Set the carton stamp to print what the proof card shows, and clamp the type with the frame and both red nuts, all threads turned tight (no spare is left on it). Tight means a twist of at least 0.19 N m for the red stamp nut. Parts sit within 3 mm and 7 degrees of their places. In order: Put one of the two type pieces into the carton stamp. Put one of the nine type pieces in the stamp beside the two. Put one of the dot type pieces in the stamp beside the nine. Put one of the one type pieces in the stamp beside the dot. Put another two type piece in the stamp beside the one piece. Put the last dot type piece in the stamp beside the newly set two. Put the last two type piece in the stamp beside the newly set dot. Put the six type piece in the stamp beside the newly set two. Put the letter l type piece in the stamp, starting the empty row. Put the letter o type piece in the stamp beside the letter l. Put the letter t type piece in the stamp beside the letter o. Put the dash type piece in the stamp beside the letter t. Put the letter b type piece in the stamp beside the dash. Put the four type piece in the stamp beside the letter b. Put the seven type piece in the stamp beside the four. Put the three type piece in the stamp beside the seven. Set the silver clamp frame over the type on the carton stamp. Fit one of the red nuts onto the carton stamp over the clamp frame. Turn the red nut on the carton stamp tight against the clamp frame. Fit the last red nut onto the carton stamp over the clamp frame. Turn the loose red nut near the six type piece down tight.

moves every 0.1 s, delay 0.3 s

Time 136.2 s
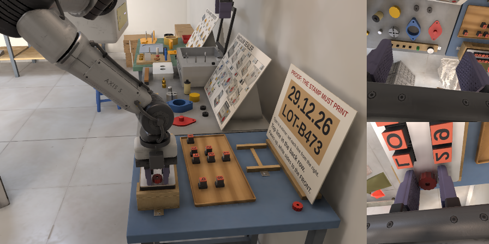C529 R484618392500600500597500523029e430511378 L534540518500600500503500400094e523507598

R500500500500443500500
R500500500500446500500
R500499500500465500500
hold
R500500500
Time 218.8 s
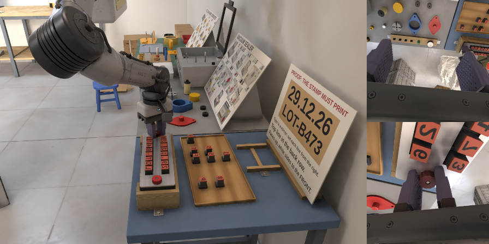C529 R479618447500600500413500451022e447532383 L534524518500600500503500400094e523490598

R500500500500515500500
R500500500500527500500
R500500500500521500500
hold
hold
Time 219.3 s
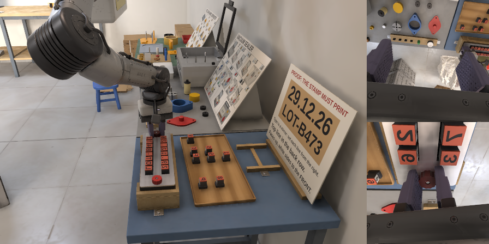C529 R479618447500600500403500477022e446532383 L534524518500600500503500400094e523490598

hold
R500500500500500500510
R500500500500500500507
hold
hold
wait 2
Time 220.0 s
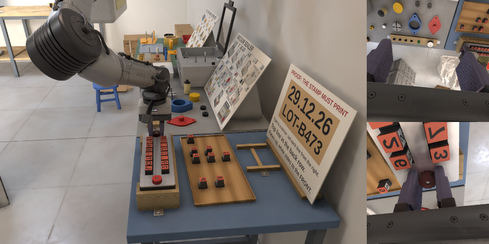C529 R479618447500600500400500495022e446533383 L534524518500600500503500400094e523490598

R500499500500487500500
R500499500500465500500
R500500500500449500500
R500500500500444500500
R500500500500443500500e506496500
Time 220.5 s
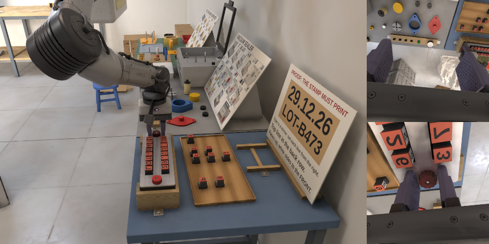C529 R478618447500600500402500482029e446533383 L534524518500600500503500400094e523490598

R500500500500442500500
R500500499500455500500
R500500499500478501500
R500500500500494501500
hold
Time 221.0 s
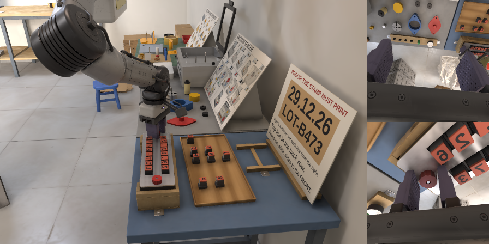C529 R479618447501600500463500407029e448531383 L534524518500600500503500400094e523490598

hold
hold
R500500500500500500471
hold
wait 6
R500500500500504499500
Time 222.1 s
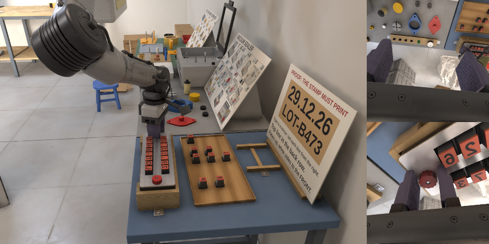C529 R479618447500600500474500404029e448531383 L534524518500600500503500400094e523490598

R500500500500522499500
R500500500500542500500
R500500500500553500500
R500500500500551500500
R500500500500533500500
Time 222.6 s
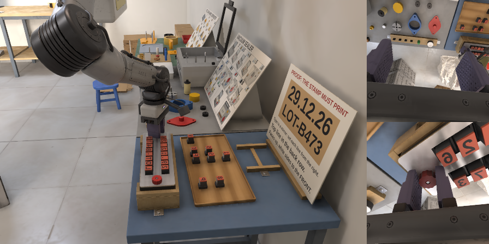C529 R479618447500600500462500408024e448531383 L534524518500600500503500400094e523490598

R500500500500513500500
hold
hold
R500500500500514500500
R500500500500526500500
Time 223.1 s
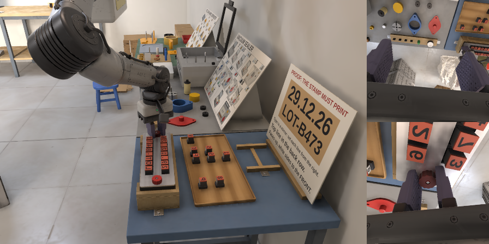C529 R479618447500600500412500452024e446532383 L534524518500600500503500400094e523490598

R500500500500521500500
hold
hold
R500500500500500500500
R500500500500500500510
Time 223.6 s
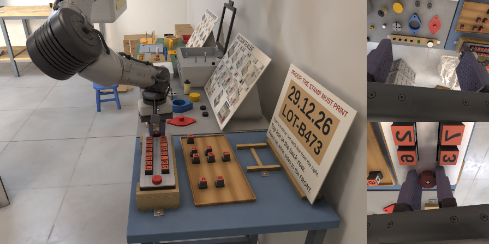C529 R479618447500600500403500475024e446532383 L534524518500600500503500400094e523490598

R500500500500500500506
hold
hold
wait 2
R500500500500496500500
R500500500500477500500e505496499
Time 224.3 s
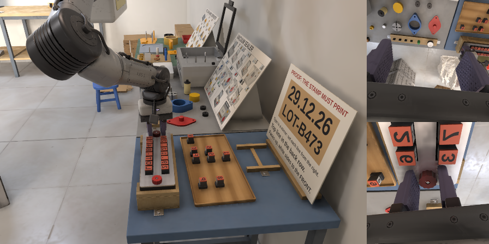C529 R479618447500600500403500476030e446533383 L534524518500600500503500400094e523490598

R500500500500456500500
R500499500500445500500
R499500500500447500500
R499500500500466500500
R501500500500486500500
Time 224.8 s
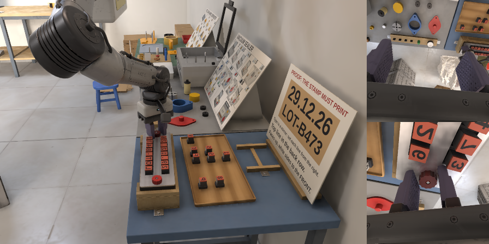C529 R479618447500600500421500438030e447532383 L534524518500600500503500400094e523490598

hold
hold
R499500500500501500470
hold
hold
hold
